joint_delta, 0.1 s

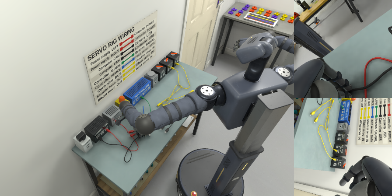R joints 102 86 -94 120 -71 46 105, 498 -300 272, 66 -3 -75, 2 100 -2, 9, tips 15 30 124, 15 64 126, 6 43 74, -10 40 66, -21 38 59. L joints 93 102 -123 97 -74 91 31, 197 531 20, 0 0 -100, 77 63 0, 0, tips 15 -39 126, 25 -52 126, 7 -52 127, -10 -40 66, -21 -39 60. Torso joints 704. Base. Camera -537 738 1172, 65 -22 -73, -33 -95 0

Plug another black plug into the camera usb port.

R500501500500500500500501t500500500i500500500m500500500r500500500l500500500 L502512521511497522507500t503466486i495517493m498518490r500500497l501500497 B500500500
